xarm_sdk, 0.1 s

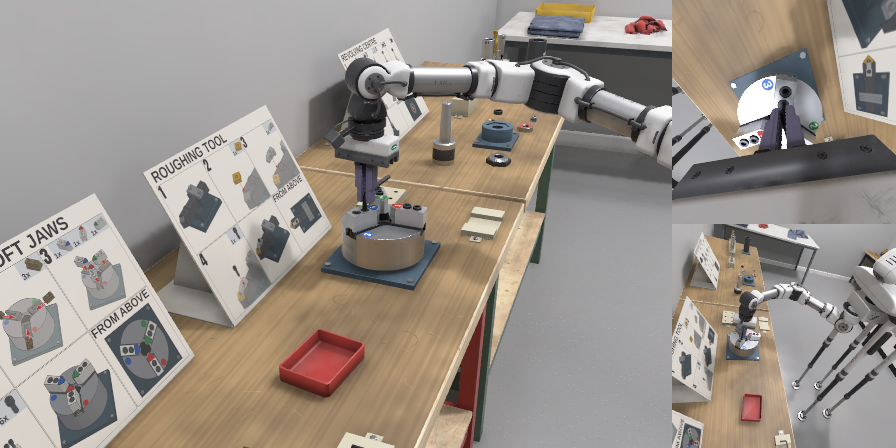R 838 54 152, 0 0 -100, 99 -13 0, 8. Base. Camera 378 1203 688, 37 -82 -43, -91 -41 -1
arm.set_servo_cartesian([838.2, 54.3, 152.3, 180.0, 0.0, 82.7])
arm.set_gripper_position(60)
base.move(0.0, 0.0, 0.0)

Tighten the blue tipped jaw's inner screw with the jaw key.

arm.set_servo_cartesian([839.1, 54.8, 151.8, 179.8, -0.2, 88.0])
arm.set_gripper_position(0)
base.move(0.1, 0.0, 0.0)
